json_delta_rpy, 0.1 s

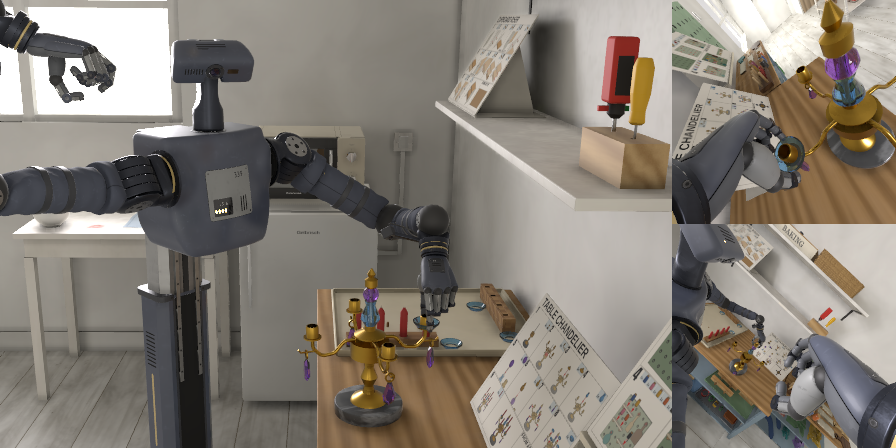R 219 -380 689, 17 30 -94, 47 81 34, 13, tips 18 27 107, 18 67 108, 6 43 74, -10 40 66, -22 39 60. L 555 183 202, -3 -3 -100, -72 69 0, 36, tips 15 -10 124, 15 -79 126, 7 -44 70, -10 -41 62, -22 -40 56. Base. Camera 1444 -1076 829, -65 71 -26, 73 68 1

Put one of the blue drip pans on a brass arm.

{"left": {"grip": 0.41, "thumb": {"thumb_x": 0.0, "thumb_y": 2.4, "thumb_z": 0.0}, "index": {"index_x": 0.1, "index_y": -2.4, "index_z": 0.0}}}
